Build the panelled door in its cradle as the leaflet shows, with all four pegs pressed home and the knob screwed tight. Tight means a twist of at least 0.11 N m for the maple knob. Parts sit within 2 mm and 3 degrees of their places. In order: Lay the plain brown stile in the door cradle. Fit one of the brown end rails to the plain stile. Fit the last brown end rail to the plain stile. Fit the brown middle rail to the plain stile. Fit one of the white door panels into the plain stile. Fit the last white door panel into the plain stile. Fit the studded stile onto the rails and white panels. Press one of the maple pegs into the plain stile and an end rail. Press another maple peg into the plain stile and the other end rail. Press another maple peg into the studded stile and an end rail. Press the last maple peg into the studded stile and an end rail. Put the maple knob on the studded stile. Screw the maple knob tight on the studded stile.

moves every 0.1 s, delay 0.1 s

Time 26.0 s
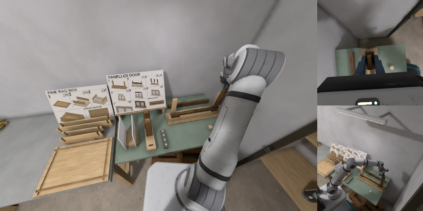C547 R628622405537593506518499402021e567538323

R500509499
R500513499
R500515500
R500514500
R500511500
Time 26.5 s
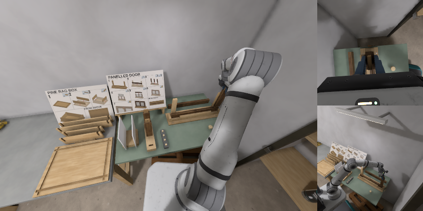C547 R628628405537593506518499402021e567539325

R500507500
R500504499
R500502499
hold
hold
